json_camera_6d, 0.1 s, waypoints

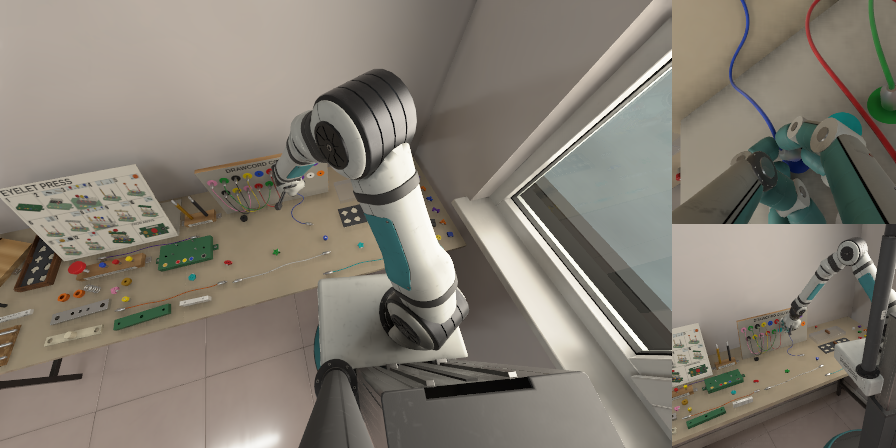R -178 -157 886, -14 -6 99, -23 -97 -9, 32, tips 0 28 100, 7 -6 144, 14 16 145, -16 16 144, -8 -6 144. Base. Camera 837, 0 -49 -87
{"arm": {"position": [-0.178, -0.157, 0.886], "rotation": [-0.963, 0.241, -0.124, -0.231, -0.969, -0.089], "gripper": 0.032, "thumb": [0.000, 0.028, 0.100], "index": [0.007, -0.006, 0.144], "middle": [0.014, 0.016, 0.145], "ring": [-0.016, 0.016, 0.144], "little": [-0.008, -0.006, 0.144]}, "base": [0.000, 0.000, 0.000]}

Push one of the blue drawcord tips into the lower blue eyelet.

{"arm": {"position": [-0.181, -0.167, 0.892], "rotation": [-0.963, 0.240, -0.124, -0.230, -0.969, -0.087], "gripper": 0.054, "thumb": [0.000, 0.028, 0.101], "index": [-0.010, 0.003, 0.130], "middle": [0.014, 0.037, 0.149], "ring": [-0.015, 0.038, 0.149], "little": [0.010, 0.001, 0.131]}, "base": [0.000, 0.000, 0.000]}
